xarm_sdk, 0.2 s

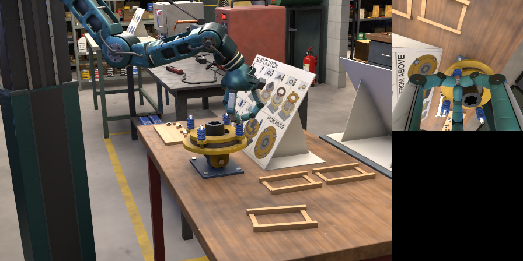R 520 293 148, 0 0 -100, -60 -80 0, 9, tips 0 -12 136, 12 7 137, -10 6 137. Base. Camera 1456 -641 529, -74 61 -29, 65 76 -4
arm.set_servo_cartesian([520.2, 292.6, 148.4, 179.8, 0.1, -37.0])
arm.set_gripper_position(49)
arm.move_thumb(0.0, -12.4, 136.3)
arm.move_index(11.8, 6.8, 137.1)
arm.move_middle(-10.2, 5.9, 136.6)
base.move(0.0, 0.0, 0.0)

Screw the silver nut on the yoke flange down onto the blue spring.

arm.set_servo_cartesian([520.2, 294.0, 150.9, 179.8, 0.2, -20.9])
arm.set_gripper_position(60)
arm.move_thumb(0.0, -15.0, 139.4)
arm.move_index(11.0, 5.9, 136.3)
arm.move_middle(-11.3, 6.9, 137.9)
